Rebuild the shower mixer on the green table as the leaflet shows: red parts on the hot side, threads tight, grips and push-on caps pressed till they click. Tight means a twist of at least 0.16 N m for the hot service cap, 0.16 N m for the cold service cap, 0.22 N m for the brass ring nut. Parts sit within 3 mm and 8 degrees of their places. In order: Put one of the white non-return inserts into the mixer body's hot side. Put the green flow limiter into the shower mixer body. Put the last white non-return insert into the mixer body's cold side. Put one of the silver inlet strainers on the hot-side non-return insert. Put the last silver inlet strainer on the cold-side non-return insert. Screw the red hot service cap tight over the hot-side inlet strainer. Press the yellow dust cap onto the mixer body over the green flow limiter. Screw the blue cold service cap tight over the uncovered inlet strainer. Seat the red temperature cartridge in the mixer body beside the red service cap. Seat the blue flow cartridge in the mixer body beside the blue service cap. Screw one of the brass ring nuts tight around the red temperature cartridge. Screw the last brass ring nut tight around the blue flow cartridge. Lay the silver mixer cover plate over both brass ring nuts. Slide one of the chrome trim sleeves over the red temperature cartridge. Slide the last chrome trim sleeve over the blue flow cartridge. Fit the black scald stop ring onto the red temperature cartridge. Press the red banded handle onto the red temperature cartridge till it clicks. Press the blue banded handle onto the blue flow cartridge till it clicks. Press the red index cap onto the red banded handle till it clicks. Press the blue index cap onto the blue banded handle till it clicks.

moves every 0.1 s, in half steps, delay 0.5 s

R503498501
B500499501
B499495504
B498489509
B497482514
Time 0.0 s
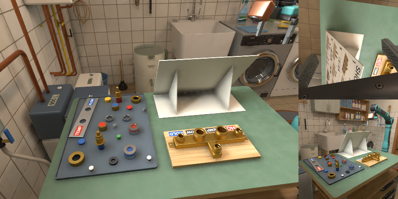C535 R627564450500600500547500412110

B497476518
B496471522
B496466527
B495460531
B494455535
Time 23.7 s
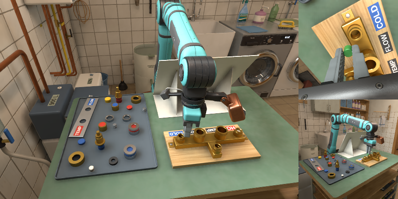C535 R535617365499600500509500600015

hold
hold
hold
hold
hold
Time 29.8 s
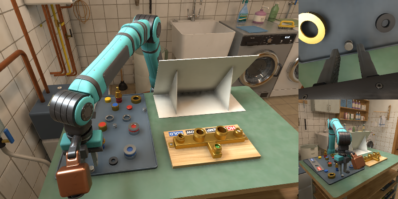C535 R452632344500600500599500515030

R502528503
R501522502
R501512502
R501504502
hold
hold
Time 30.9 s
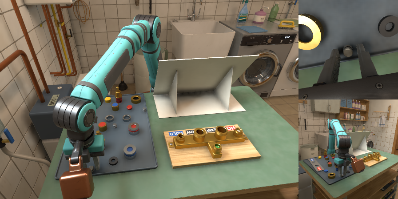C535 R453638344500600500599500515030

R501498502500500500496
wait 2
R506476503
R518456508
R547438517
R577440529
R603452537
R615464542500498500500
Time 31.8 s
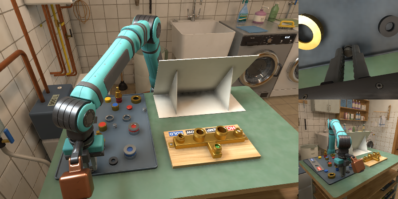C535 R452638344500600500599500515015

R619474542
R619478542
R621480541
R620478544499498498500
R620478544
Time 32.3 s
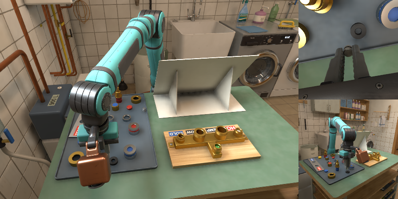C535 R466627349500600500599500515015

R620478544
R620480544
R621480541
R619482542500498500500
R613488539
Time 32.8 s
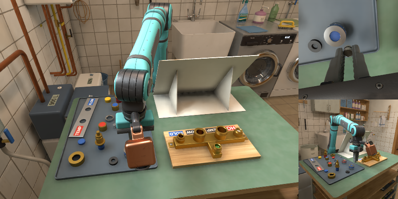C535 R492623358500600500599500516015

R591498533
R564506523
R533508513
hold
R502498503
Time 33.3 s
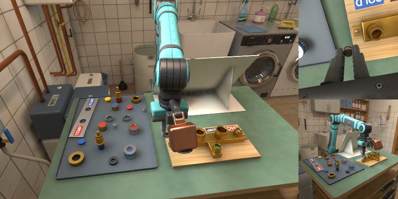C535 R516619366499600500599501517015

hold
hold
hold
hold
hold
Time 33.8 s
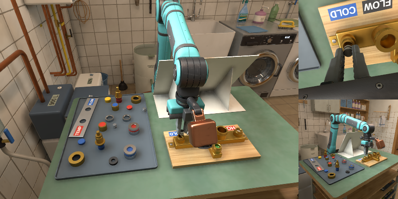C535 R529620371500600500598500517015

R498498501
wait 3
R501504502
R501510502
R501516502
R499518503
R500518504
R500514504
hold
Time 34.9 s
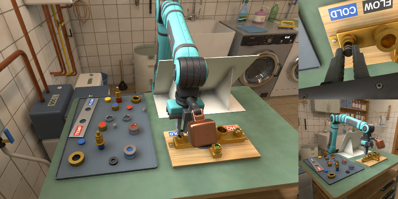C535 R529620371500600500598500517015

hold
hold
R500498500500500500510
hold
hold
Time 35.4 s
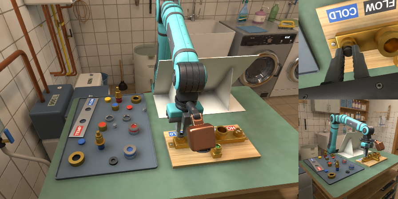C535 R529624371500600500598500517015

hold
hold
hold
hold
R487480510
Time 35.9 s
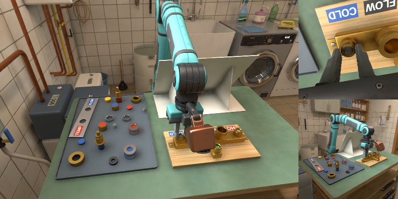C535 R529625371500600500598500517025

R471468522500498500505
R438468541499494498500
R410484559500490500500
R392502572500486500500
R387510580500484500500
R391516587500482500500
R398518596501482502500
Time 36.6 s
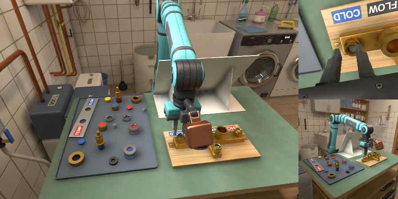C535 R526622372500600500598500518030

R414518608501480502500
R434518617501482502500
R462516617500482500500
R486514612501486502500
R503514597501488502500
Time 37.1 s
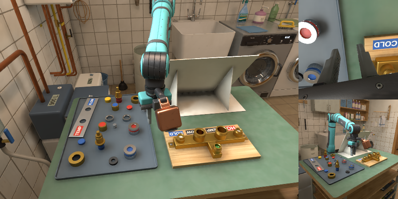C535 R503623388501600499596499529030

R509516583501492502500
R507520563
R506520545
R504516528
hold
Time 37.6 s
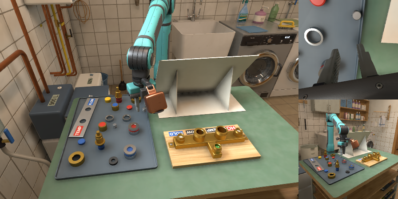C535 R492627413500600500591500541030

hold
hold
R500512500
R498524501
R499532503
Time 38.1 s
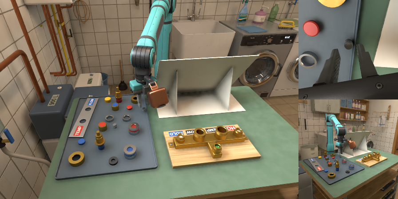C535 R493632424500600500590500544030

R499526503500498500500
R501516502
hold
hold
R501498502
R501498502500500500482
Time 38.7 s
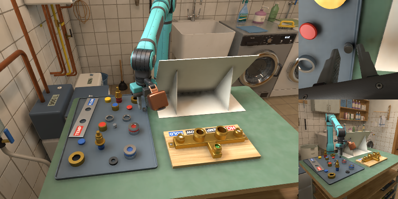C535 R493635424500600500590500544030

hold
hold
hold
hold
R499498503500500500496
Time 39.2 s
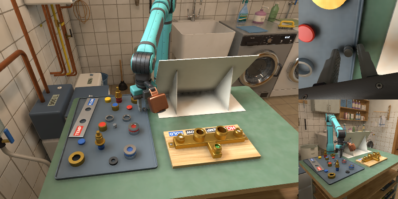C535 R493638424500600500590500544030

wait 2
R501484502
R500468500
R501450497
R500440493
R503434477
R502434460
R504442431
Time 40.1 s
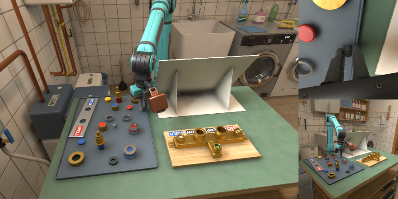C535 R493637424500600500590500544015

R504454407
R512470389
R521482381497498499500
R545488386
R568490398
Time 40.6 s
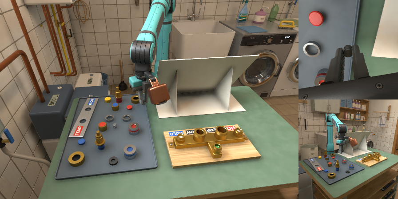C535 R494624419500600500590500544015

R592490416500498500500
R608492435
R618492452
R624492467
R629490478499498498500
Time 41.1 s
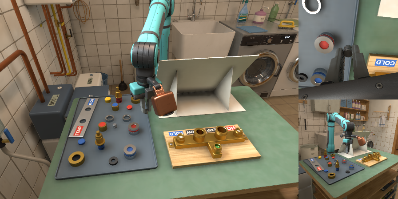C535 R498618395500600500589500545015

R631492486
R631492491499498498500
R631492495
R631492498
R630492501499498498500
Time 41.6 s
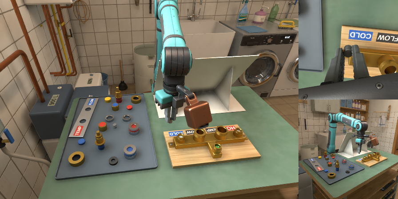C535 R523617382500600501589500546015

R629494499
R629496499
R628500497
R620510500
R592522500
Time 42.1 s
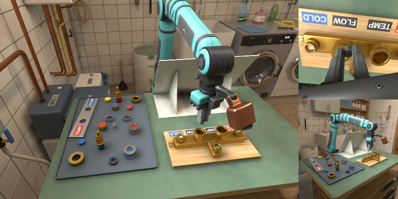C535 R549616380500600500588500547015

R558530501
R526524501
hold
hold
hold
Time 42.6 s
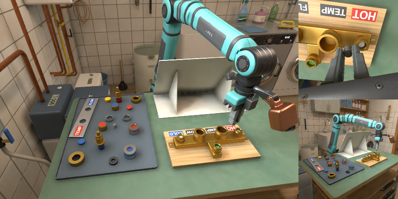C535 R577616379500600500588500547015

hold
hold
hold
hold
R497498502
